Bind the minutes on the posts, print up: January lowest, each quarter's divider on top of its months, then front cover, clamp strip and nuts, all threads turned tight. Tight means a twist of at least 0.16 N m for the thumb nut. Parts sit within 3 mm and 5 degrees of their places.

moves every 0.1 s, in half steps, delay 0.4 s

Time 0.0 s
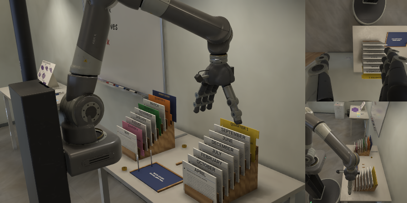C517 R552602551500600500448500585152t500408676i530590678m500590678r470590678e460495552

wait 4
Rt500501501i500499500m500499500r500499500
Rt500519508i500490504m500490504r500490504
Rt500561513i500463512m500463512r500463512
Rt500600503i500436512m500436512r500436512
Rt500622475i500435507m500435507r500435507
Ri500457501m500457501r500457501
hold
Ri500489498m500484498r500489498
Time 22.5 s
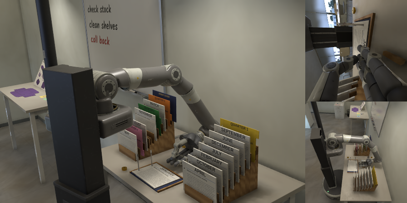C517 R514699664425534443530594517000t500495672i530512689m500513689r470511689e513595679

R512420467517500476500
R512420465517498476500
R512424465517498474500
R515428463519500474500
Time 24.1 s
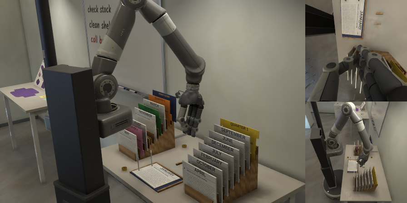C517 R530647629486598489581518555000t500495672i530511689m500513689r470511689e479503641

R520514452517500476500e508500451
R519516458515500478500e514502449
R516518466512500483500e516506452
R511518477509500489500e518508456
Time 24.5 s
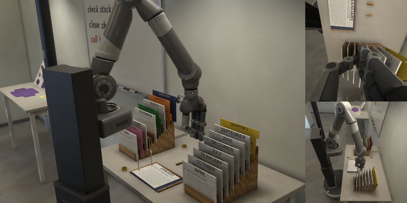C517 R536648619504600502582496557000t500495672i530511689m500513689r470511689e476499628

R505514489505500493500e514506469
R500506496e506502487
R500502500e500502496
hold
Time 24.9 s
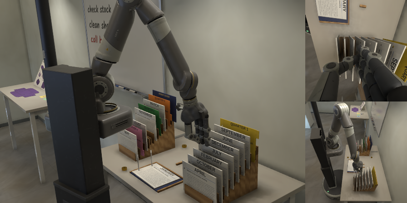C517 R541652609521597514580475555000t500495672i530511689m500513689r470511689e479500617

hold
Rt500493502
hold
Rt500493502
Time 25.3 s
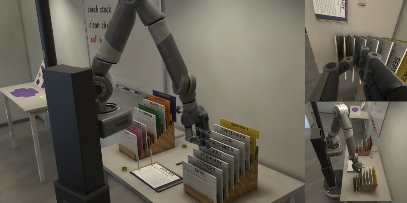C517 R541654608523596515579473555000t500495672i530511689m500513689r470511689e481500613

Rt500493502
Rt500493502
Rt500494502
hold
hold
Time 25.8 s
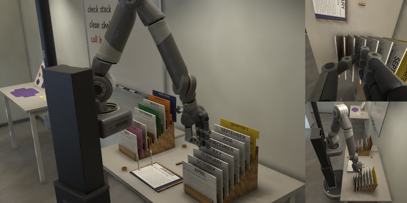C517 R541654608523596515579473555000t500490674i530511689m500512689r470511689e481500613

hold
R504512499t500499500
R509524495502498500500
R509530495
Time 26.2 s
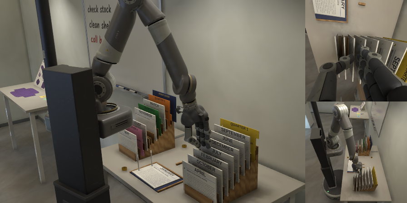C517 R541654608523596515579473555007t500482676i530511689m500512689r470511689e481500613

R505530495
R500530498
R500528500
R500528498
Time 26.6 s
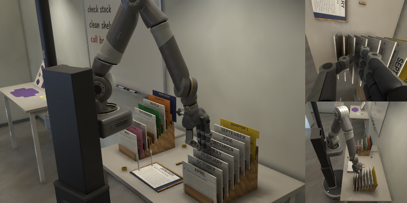C517 R543657607522596516579472555007t500482676i530511689m500512689r470511689e484502611

R498526498500502500500
R498514500
hold
Rt500500499
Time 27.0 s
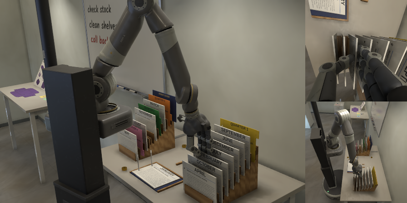C517 R543664607522596516579473555007t500482676i530511689m500512689r470511689e490506607

Rt500501498
Rt500512497
hold
Rt500511498
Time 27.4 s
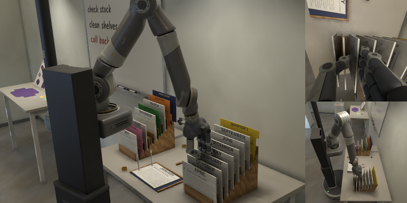C517 R543667607522596516579473554007t500482676i530511689m500512689r470511689e492508603

Rt500511496
Rt500513495
Rt500514493
Rt500515492m500499500
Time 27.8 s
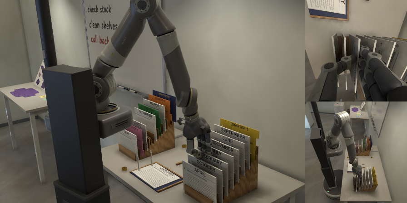C517 R543667607523596516579473554000t500489674i530512689m500512689r470512689e492508603

Rt500515491r500496499
Rt500515491
hold
hold
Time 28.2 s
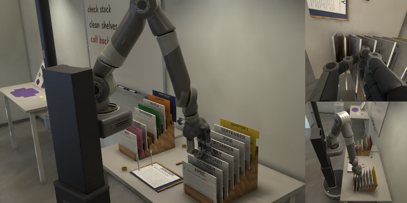C517 R542667607522596516579473554000t500494673i530514689m500515690r470515690e492508603

R496498498
R493498495
hold
Rt500499500
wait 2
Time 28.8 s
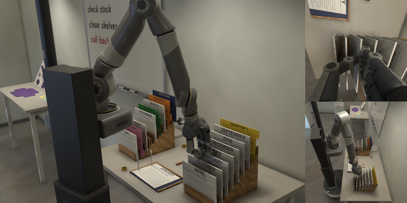C517 R542667606522596516579473554000t500496672i530516690m500517690r470516690e492508603

Rt500502500
R498488500t500504499
R498466498t500507498
R498442500
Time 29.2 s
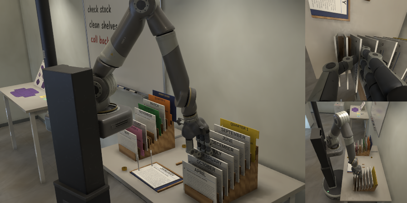C517 R541667606522596516579472554000t500493672i530515690m500516690r470515690e492508602

R498418502
R500404500t500503498
R500398500t500505496
R493408511497500506500t500506495
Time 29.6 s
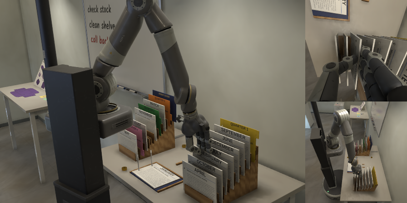C517 R541661606523596516579472554000t500493673i530514689m500515690r470514690e489505605

R482430528490500513500t500509493
R475448543486500518500t500510493
R469460555483500524500t500512493
R463470558480500528500
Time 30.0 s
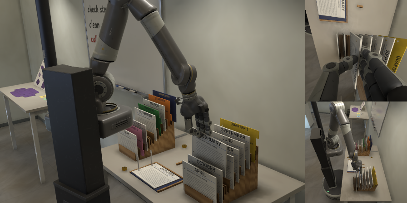C517 R541640606523596516579472554000t500493673i530515690m500515690r470514690e471496614

R460478562480498528500
R462480564480498528500
R460484562480500530500
R460488562480500530500
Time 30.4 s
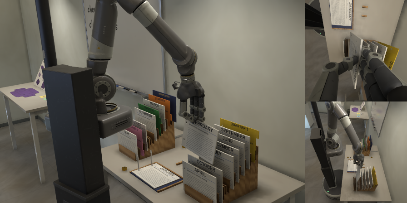C517 R534629616508600506582490556000t500495671i530515690m500516690r470515690e458493618

R462496562480500530500
R462502560480500530500
R465510558480500530500
R467518554480500530500
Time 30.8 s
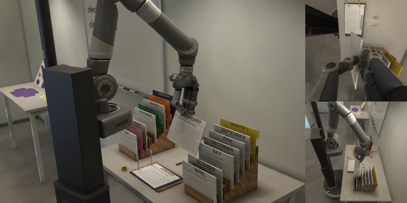C517 R525625629487599491581516556000t500496670i530516690m500517690r470515690e458493623

R468528550480500530500
R470534547480500530500
R473540543480500530500
R475548539480500530500
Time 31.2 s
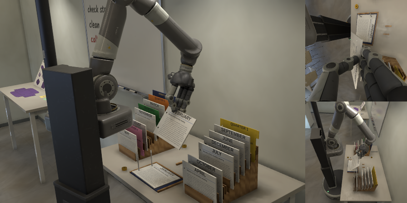C517 R516626641466591476575542551000t500496670i530516690m500517690r470516690e468497633

R476556535482500528500
R478562532482500528500
R478568528480500528500
R481574526481500526500
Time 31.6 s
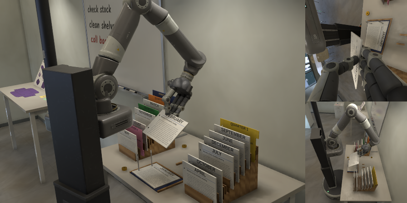C517 R509634651447576463563565543000t500496670i530516690m500517690r470516690e482507648

R483576526483500526500
R481578524483502526500
R481582524483502526500
R483582522483500524500
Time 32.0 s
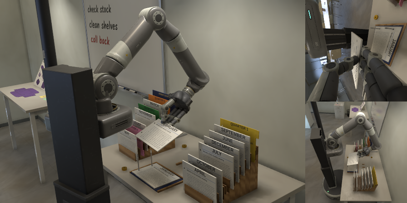C517 R504648658432556453546583532000t500496670i530516690m500517690r470517690e497526663

R486580518486500518500
R488572515490500515500
R493552507495500509500
R498532502
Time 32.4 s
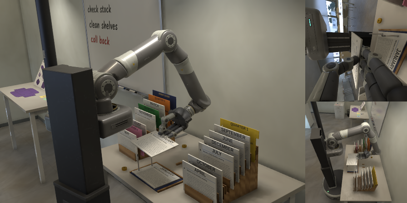C517 R500663663423537447530593521000t500496670i530516690m500517690r470517690e509553674

R500514500500500500500
hold
R500500500
hold
